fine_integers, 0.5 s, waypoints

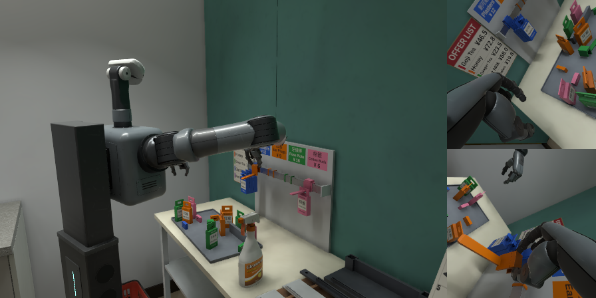R 627 -164 330, 38 -1 -93, 25 96 9, 15, tips 16 25 123, 25 67 125, 6 45 64, -13 42 57. L 542 279 231, 13 12 -98, -70 71 -1, 28, tips 17 -16 124, 26 -76 125, 6 -44 75, -13 -40 66. Base. Camera -526 -975 667, 74 65 -18, 66 -75 -2
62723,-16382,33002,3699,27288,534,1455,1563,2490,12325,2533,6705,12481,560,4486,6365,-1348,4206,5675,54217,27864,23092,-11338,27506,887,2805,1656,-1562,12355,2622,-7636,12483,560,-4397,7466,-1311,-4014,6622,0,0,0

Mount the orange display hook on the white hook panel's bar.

69225,-20796,35802,6857,26672,-28,5,1785,3723,12024,2437,5436,12164,560,4488,6355,-1325,4126,5718,54141,27941,23101,-11321,27492,878,2879,1648,-1574,12355,2660,-7681,12476,560,-4398,7477,-1328,-4013,6632,14,0,-7
